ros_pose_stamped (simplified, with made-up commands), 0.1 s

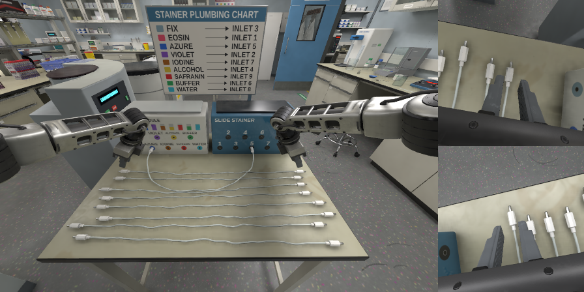R 553 -303 64, 0 -49 -87, -100 -1 0, 23. L 555 363 62, 3 50 -86, 100 -5 0, 23. Base. Head 0 37. Camera 127 0 462, 80 0 -60, 0 -100 0
right_pose: {position: {x: 0.5532, y: -0.3033, z: 0.0637}, orientation: {x: 0.686, y: -0.681, z: 0.182, w: 0.180}}
right_gripper: {position: 0.0234}
left_pose: {position: {x: 0.5548, y: 0.3627, z: 0.0620}, orientation: {x: -0.701, y: -0.664, z: -0.190, w: 0.179}}
left_gripper: {position: 0.0227}
base: {forward: 0.0000, left: 0.0000, turn_left: 0.000}
head: {pan: -0.001, tilt: 0.649}

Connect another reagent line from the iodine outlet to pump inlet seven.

right_pose: {position: {x: 0.5530, y: -0.3086, z: 0.0523}, orientation: {x: 0.674, y: -0.692, z: 0.181, w: 0.184}}
left_pose: {position: {x: 0.5542, y: 0.3666, z: 0.0518}, orientation: {x: -0.685, y: -0.681, z: -0.185, w: 0.183}}
head: {pan: 0.000, tilt: 0.649}
